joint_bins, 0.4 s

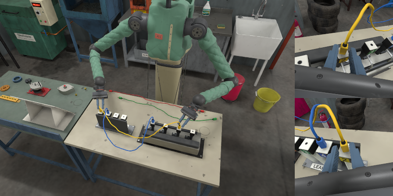R joints -1 56 -17 121 -149 34 22, 703 -353 1045, 82 33 -47, 38 -92 1, 25. L joints 1 41 -14 124 -145 46 7, 704 262 1061, 78 -41 -47, -47 -89 -1, 25. Torso joints 899. Base. Camera 1519 291 2147, -66 -22 -72, -29 96 -2

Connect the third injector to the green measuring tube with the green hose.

129 172 118 151 153 146 118 57 120 164 137 151 153 154 132 57 128 128 128 128
